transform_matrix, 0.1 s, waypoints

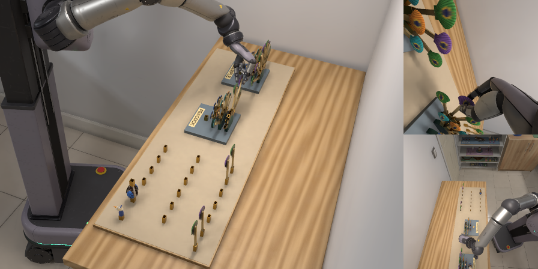R 609 -105 140, -16 -44 -88, 92 -38 2, 1, tips 13 29 104, 14 47 106, 6 38 53, -9 33 50. Base. Camera 447 -1345 1015, 3 74 -67, 100 1 6
matrix: 0.346 0.924 -0.164 0.609 0.813 -0.383 -0.439 -0.105 -0.468 0.018 -0.884 0.140; gripper: 0.001; thumb: 0.013 0.029 0.104; index: 0.014 0.047 0.106; middle: 0.006 0.038 0.053; ring: -0.009 0.033 0.050
base: 0.000 0.000 0.000

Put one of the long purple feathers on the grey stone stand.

matrix: 0.346 0.924 -0.165 0.606 0.813 -0.383 -0.438 -0.111 -0.468 0.017 -0.884 0.133; gripper: 0.000; thumb: 0.014 0.041 0.100; index: 0.016 0.035 0.101; ring: -0.009 0.033 0.051
base: 0.001 0.000 0.001
